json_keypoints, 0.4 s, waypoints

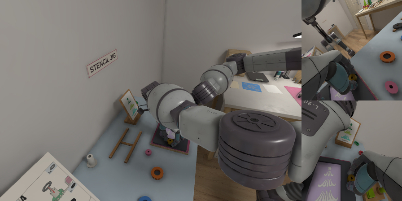R 652 -255 48, -1 0 -100, 81 -59 -1, 19, tips 21 36 153, 35 76 154, 9 76 154. L 674 -105 47, -1 -1 -100, 92 -39 -1, 19, tips 22 -37 153, 34 -77 155, 8 -75 154. Base. Camera 694 402 625, 13 -81 -57, -99 -16 1
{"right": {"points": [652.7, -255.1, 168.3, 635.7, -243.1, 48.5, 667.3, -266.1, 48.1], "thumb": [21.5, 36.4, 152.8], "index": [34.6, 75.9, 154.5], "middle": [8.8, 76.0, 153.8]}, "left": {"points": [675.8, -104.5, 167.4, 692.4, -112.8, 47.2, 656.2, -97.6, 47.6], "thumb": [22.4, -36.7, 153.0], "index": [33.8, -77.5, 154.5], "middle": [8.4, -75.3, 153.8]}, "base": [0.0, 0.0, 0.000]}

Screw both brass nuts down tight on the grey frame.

{"right": {"points": [652.6, -255.1, 170.0, 632.8, -243.5, 50.3, 668.0, -266.5, 49.7], "thumb": [20.8, 35.4, 152.5], "index": [34.9, 77.6, 154.6], "middle": [8.7, 78.2, 154.0]}, "left": {"points": [673.5, -105.8, 170.4, 692.8, -112.7, 50.3, 653.1, -98.2, 50.5], "thumb": [21.9, -35.1, 153.3], "index": [33.8, -78.3, 154.4], "middle": [8.4, -77.0, 153.9]}, "base": [0.0, -0.1, 0.000]}
